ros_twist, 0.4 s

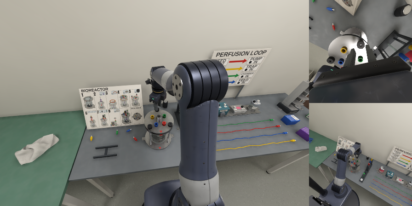R 537 65 239, 0 0 -100, 80 -60 0, 32. Base. Head -7 44. Camera 23 144 763, 72 -8 -69, -11 -99 0

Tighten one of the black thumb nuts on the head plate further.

twist: {linear: {x: -0.049, y: -0.022, z: 0.026}, angular: {x: 0.00, y: 0.00, z: 1.86}}
gripper: {position: 0.032}
cmd_vel: {linear: {x: 0.000, y: 0.000}, angular: {z: 0.000}}
head: {pan: 0.00, tilt: 0.00}
